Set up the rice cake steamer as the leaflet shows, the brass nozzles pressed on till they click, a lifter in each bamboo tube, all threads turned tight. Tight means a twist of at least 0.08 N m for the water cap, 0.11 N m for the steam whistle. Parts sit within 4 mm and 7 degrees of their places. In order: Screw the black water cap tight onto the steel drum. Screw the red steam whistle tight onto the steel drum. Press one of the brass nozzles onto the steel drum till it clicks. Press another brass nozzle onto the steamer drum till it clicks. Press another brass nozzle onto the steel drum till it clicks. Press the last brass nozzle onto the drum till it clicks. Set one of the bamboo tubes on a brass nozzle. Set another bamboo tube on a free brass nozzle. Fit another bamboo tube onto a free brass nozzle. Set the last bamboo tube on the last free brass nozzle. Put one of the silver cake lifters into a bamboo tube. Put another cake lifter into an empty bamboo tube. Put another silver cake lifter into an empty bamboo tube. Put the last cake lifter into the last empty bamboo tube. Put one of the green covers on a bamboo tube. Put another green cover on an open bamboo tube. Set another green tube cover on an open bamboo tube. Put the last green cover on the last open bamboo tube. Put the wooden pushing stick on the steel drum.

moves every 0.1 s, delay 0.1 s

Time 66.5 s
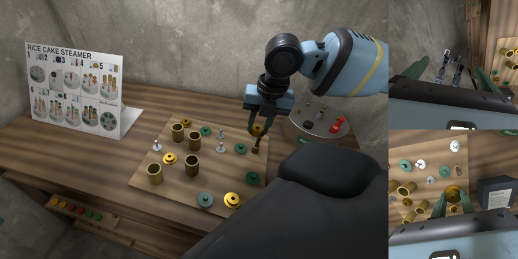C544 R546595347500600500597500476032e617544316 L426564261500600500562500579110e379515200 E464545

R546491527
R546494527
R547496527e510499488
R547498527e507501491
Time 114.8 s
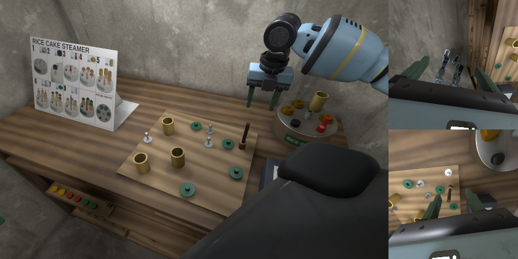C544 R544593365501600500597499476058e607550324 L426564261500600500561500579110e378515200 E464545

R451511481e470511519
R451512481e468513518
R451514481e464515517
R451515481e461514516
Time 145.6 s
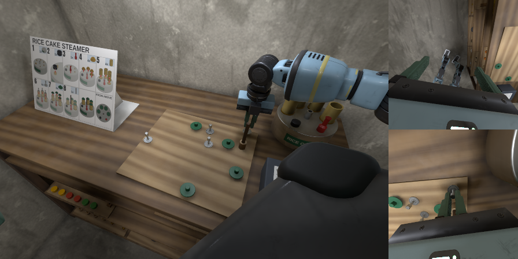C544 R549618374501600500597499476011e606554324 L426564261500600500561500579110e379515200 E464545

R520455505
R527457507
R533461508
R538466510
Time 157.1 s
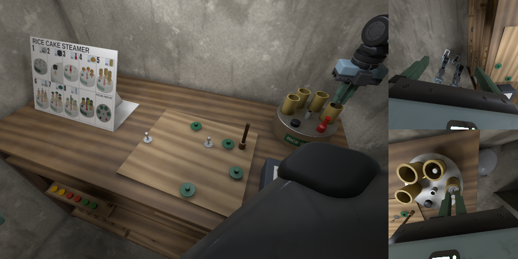C544 R617595375500600499597499475011e629535299 L426564261500600500561500579110e378515200 E464545

hold
hold
hold
R500500500
R500500500500500500511
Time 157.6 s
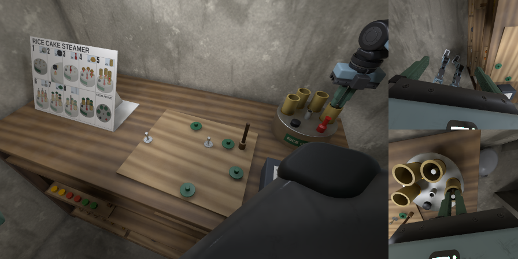C544 R617596375500600499597499475011e629535299 L426564261500600500561500579110e378515200 E464545

hold
hold
hold
R500499500
R500493500
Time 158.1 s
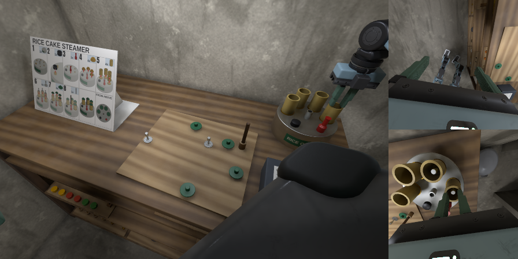C544 R617596375500600499597499475022e629535299 L426564261500600500561500579110e378515200 E464545

R499485500
R492481499
R483480498500500500506
R470483496
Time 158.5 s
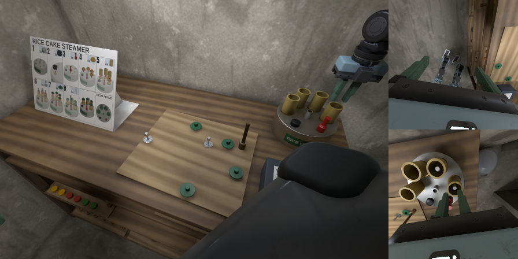C544 R614590375500600500597500475022e629535299 L426564261500600500561500579110e378515200 E464545

R459487495
R451493494
R448498493
R447502493
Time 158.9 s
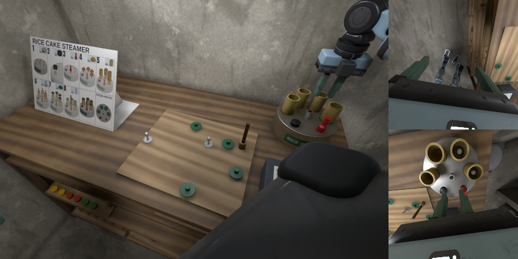C544 R593585372501600500597499475028e627536303 L426564261500600500561500579110e378515200 E464545

R448504494
R448506494
R447508493
R448509493
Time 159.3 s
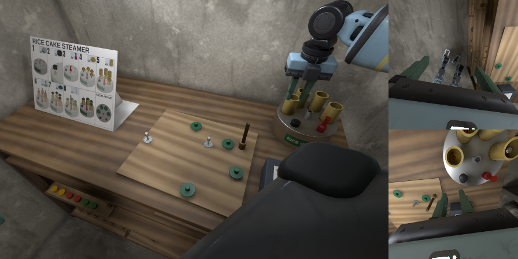C544 R573587370501600500597499475028e622540309 L426564261500600500561500579110e378515200 E464545

R449511494
R449513494
R449514494e473514524
R449516494
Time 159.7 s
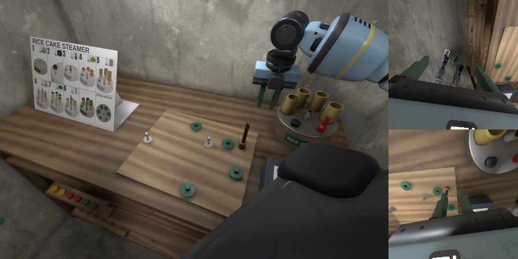C544 R548593366501600499597499475028e610549322 L426564261500600500561500579110e378515200 E464545

R450517494
R452521494
R453524495
R455528495
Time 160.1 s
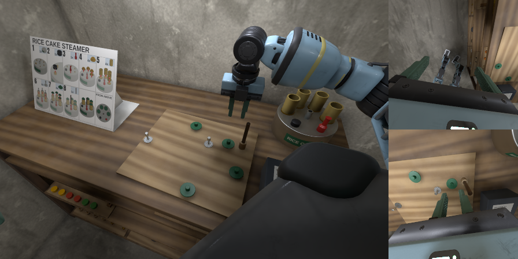C544 R530600364501600499597499475028e600554329 L426564261500600500561500579110e379515200 E464545

R459530495
R468531496
R478531497
R488524498
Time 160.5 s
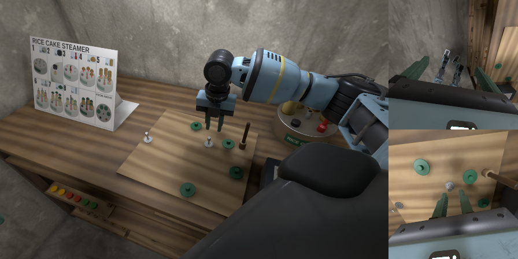C544 R514613362501600499597499475028e586562334 L427564261500600500561500579110e379515200 E464545

R495517499
R499508500
hold
hold
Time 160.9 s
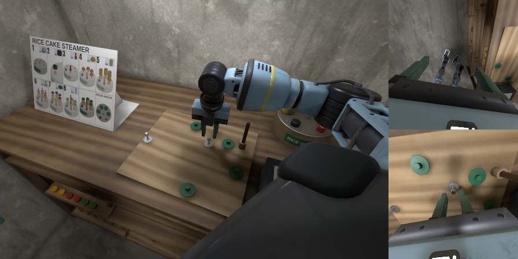C544 R512619362501600499597499475028e583566334 L426564261500600500561500579110e379515200 E464545

R500500500500499500500
hold
hold
R500503500
R500506500
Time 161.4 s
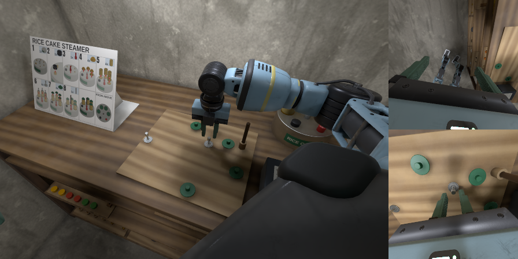C544 R512619362501600500597499476028e583566334 L426564261500600500561500579110e379515200 E464545

R500509501
R500509501
R500507500
R500505500
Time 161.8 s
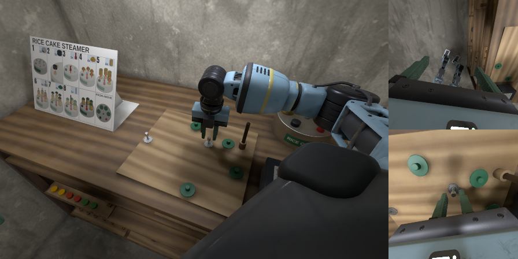C544 R512623362501600499597499476028e583567334 L426564261500600500561500579110e379515200 E464545

hold
hold
R500500500500500500481
hold
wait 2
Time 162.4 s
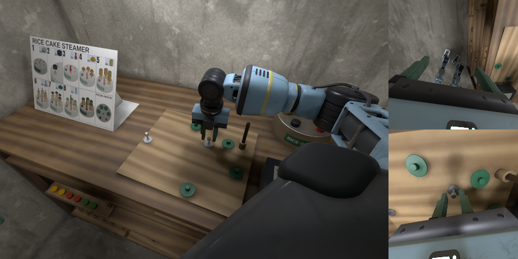C544 R512624362501600499597499476028e583567333 L426564261500600500561500579110e379515200 E464545

hold
hold
hold
hold
R500498500500500500497
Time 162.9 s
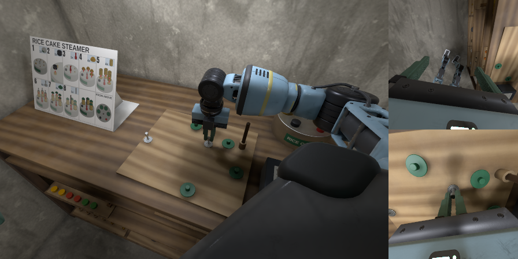C544 R512624362501600499597499476011e583567333 L426564261500600500561500579110e379515200 E464545

R501492500e502493501
R503483501
R510474504
R520468507
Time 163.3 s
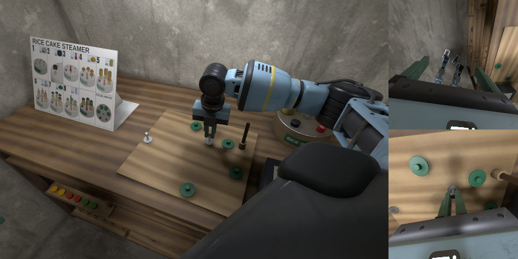C544 R513619362501600500597499476011e584565334 L426564261500600500561500579110e379515200 E464545

R530464512
R537465514
R541468516
R544471517
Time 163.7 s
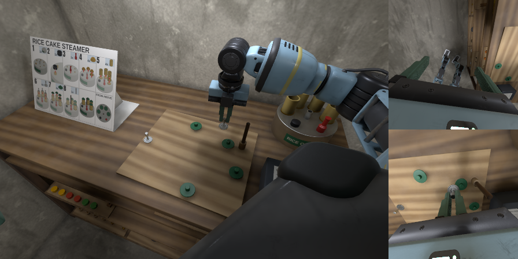C544 R526604368501600500597499476011e592559332 L426564261500600500561500579110e378515200 E464545

R545473518
R546474518
R547477518
R547480518
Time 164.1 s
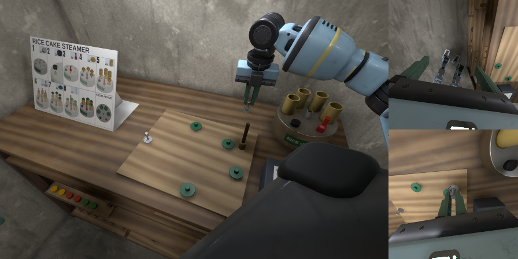C544 R546593375500600499597500476011e603552327 L426564261500600500561500579110e378515200 E464545

R548483519
R550484520
R550487520
R550491520
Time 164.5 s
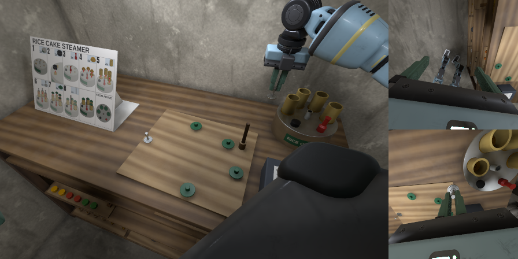C544 R567585384500600499597500476011e609548323 L426564261500600500561500579110e378515200 E464545

R551496520
R550499520501501500500
R545503518
R538506515
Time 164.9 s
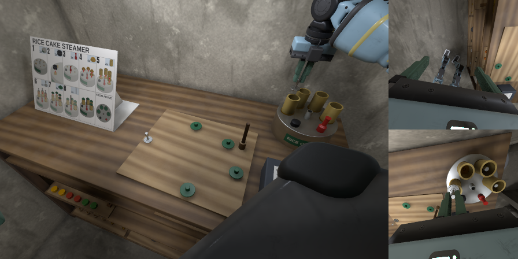C544 R591584393499600499597500475011e611546321 L426564261500600500561500579110e378515200 E464545

R527507511
R516506507
R507504503
R502501501
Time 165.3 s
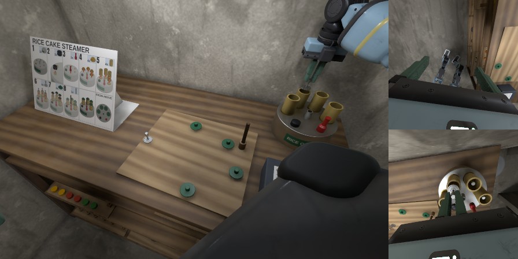C544 R599586396500600500597500475011e611547322 L426564261500600500561500579110e378515200 E464545

hold
hold
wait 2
R500505500
R500509501
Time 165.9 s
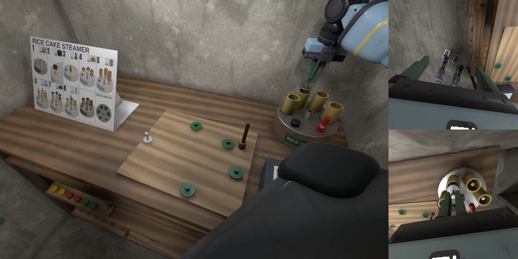C544 R599586396500600500597500475011e611547322 L426564261500600500561500579110e378515200 E464545

R500511501
R499511500
R500512500
R500513500e502499499
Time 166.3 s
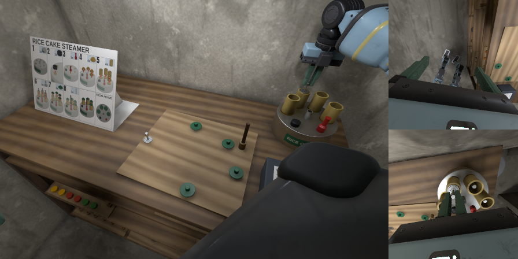C544 R599591397500600500597500475011e611548321 L426564261500600500561500579110e378515200 E464545

R500513500e502498499
R500511500500499500500
hold
R500502500
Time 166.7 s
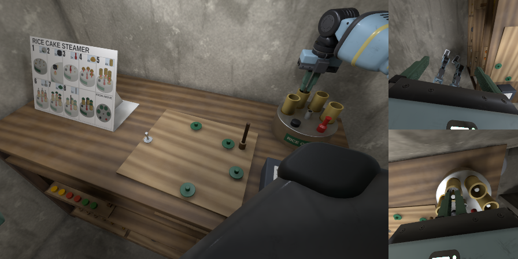C544 R599596397500600500597500476011e612547321 L426564261500600500561500579110e378515200 E464545

hold
hold
R500500500500500500511
hold
hold
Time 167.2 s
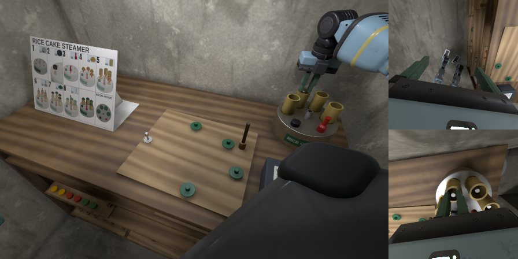C544 R599596397500600500597500476021e612547321 L426564261500600500561500579110e379515200 E464545

hold
R500498500
R500492500
R499485500
R493481498
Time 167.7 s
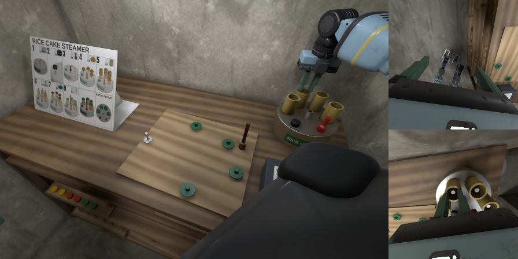C544 R599595397500600500597500476022e611547321 L426564261500600500561500579110e378515200 E464545

R485481497500500499507
R473485494
R461489492
R452496491
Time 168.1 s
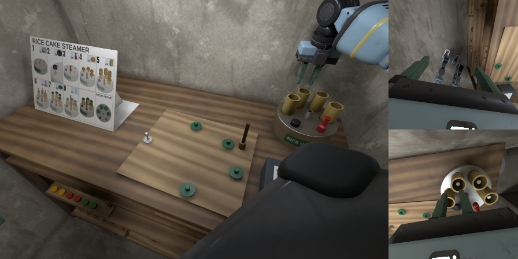C544 R593587395501600500597499476029e611546321 L426564261500600500561500579110e378515200 E464545

R449501490
R448505489
R448507490
R449509490
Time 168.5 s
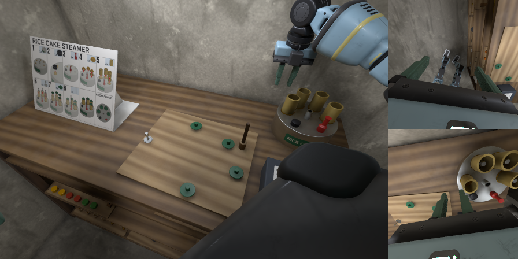C544 R571587391501600500597499476029e607548324 L426564261500600500561500579110e379515200 E464545

R449509490e482507511
R449510490e479507512
R449511490500500501500e478506512
R449513490e475509512
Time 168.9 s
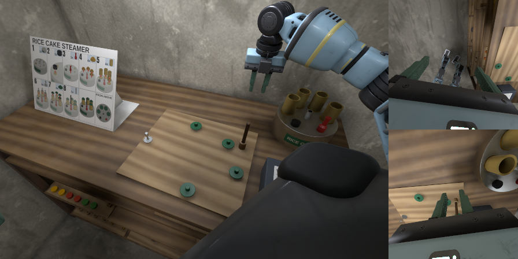C544 R549591387501600500597499476029e598552330 L426564261500600500561500579110e378515200 E464545

R450513490e472511512
R450513490e469511512
R450514490e467510511
R450514490e465510510
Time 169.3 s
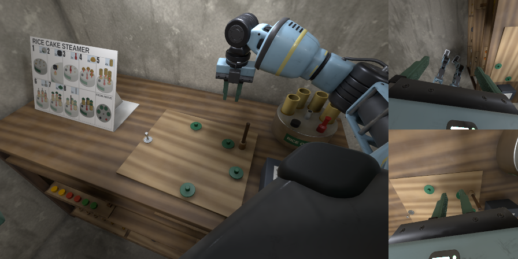C544 R527597382501600500597499476029e586556335 L426564261500600500561500579110e378515200 E464545

R450514490e464509508
R450515490
R450515491
R450516490
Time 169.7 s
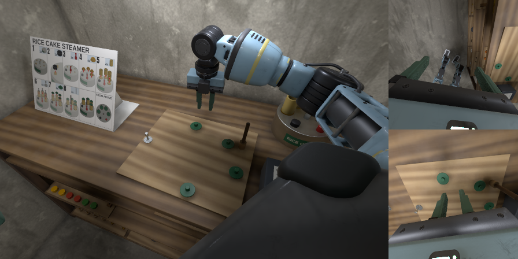C544 R503604377501600500597499476029e566561339 L426564261500600500561500579110e378515200 E464545

R450515490
R450515490
R451516490
R451517491e455502494
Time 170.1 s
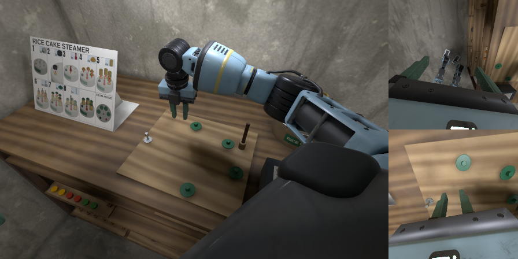C544 R481611373501600500597499476029e547565338 L426564261500600500561500579110e378515200 E464545

R452516491e455500492
R457514492500500501500
R464512493
R474509495
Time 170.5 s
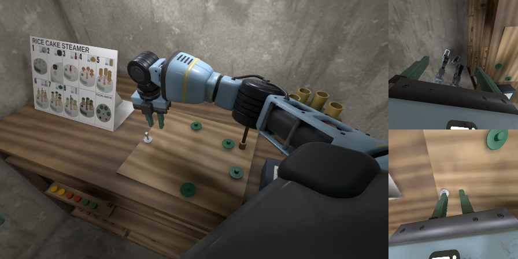C544 R464616369501600500597499476029e532564335 L427564261500600500561500579110e379515200 E464545

R483506497
R493503499
hold
R500500500
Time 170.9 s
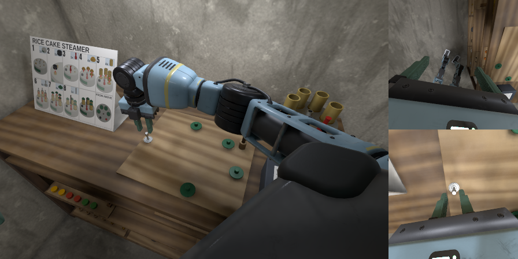C544 R456619367501600500597499476029e524565332 L426564261500600500561500579110e379515200 E464545

hold
R500500500
R501503499
R501506499
